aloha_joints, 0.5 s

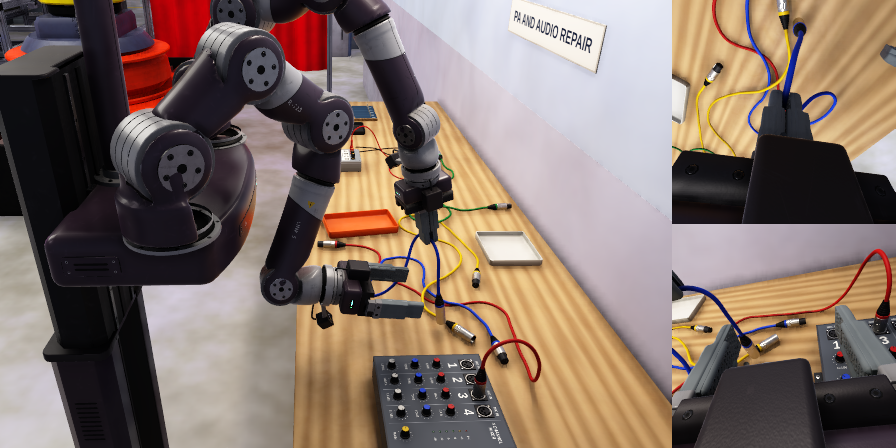R joints -37 50 66 88 32 -102 14, 417 -69 163, 98 9 -16, 8 -100 -3, 94. L joints -21 32 28 92 -22 21 -33, 475 62 203, 19 7 -98, -94 -27 -20, 5. Torso joints 856. Base. Camera 249 -877 715, 5 89 -46, 100 -5 1
[-0.366, 0.555, 0.485, 1.610, -0.384, 0.359, -0.574, 0.06, -0.637, 0.871, 1.152, 1.544, 0.553, -1.772, 0.251, 1.00, 0.856, 0.000, 0.000, 0.000]

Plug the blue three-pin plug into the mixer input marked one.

[-0.406, 0.415, 0.366, 1.644, -0.276, 0.581, -0.690, 0.00, -0.833, 1.100, 1.068, 1.265, 0.843, -1.762, 0.216, 1.00, 0.856, 0.000, 0.000, 0.001]
